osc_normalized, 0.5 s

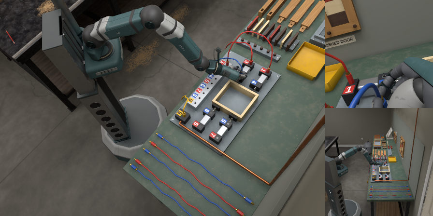R 734 -252 902, 79 27 -56, 33 -95 1, 0, tips 19 37 104, 20 54 106, 7 44 65. Base. Camera 327 -1014 2100, -3 50 -87, 96 -22 -16

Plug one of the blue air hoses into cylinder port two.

[0.008, -0.007, 0.050, -0.010, -0.018, 0.006, 1.00, -0.009, -0.047, 0.021, -0.013, 0.058, 0.026, 0.000, -0.001, 0.008, 0.000, 0.000, 0.000]
